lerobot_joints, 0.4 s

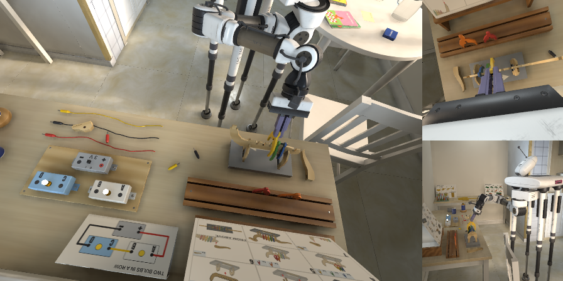R joints 107 95 -71 134 83 -84 -121, 586 -262 927, 42 -24 -88, -51 -86 -1, 5. Torso joints 529. Base. Camera 774 -615 1432, -41 25 -88, 38 92 8
{"j1.pos": 106.9, "j2.pos": 95.4, "j3.pos": -71.5, "j4.pos": 133.7, "j5.pos": 82.5, "j6.pos": -84.3, "j7.pos": -121.1, "grip.pos": 4, "t1.pos": 528.6, "forward.pos": 0.0, "left.pos": 0.0, "turn_left.pos": 0.0}

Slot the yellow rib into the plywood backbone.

{"j1.pos": 107.2, "j2.pos": 93.7, "j3.pos": -74.4, "j4.pos": 135.0, "j5.pos": 79.3, "j6.pos": -83.3, "j7.pos": -120.5, "grip.pos": 0, "t1.pos": 528.6, "forward.pos": -0.1, "left.pos": -0.1, "turn_left.pos": 0.0}
